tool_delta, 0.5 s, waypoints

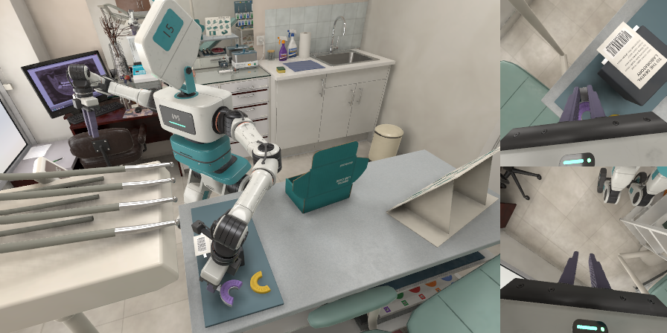R -719 525 1042, -10 99 -12, 78 0 -62, 26. L -131 689 415, -27 96 12, 41 0 91, 19. Base. Camera 742, -3 58 82, 100 4 0

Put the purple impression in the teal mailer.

R500500500 L461538360486466552496 B500500500
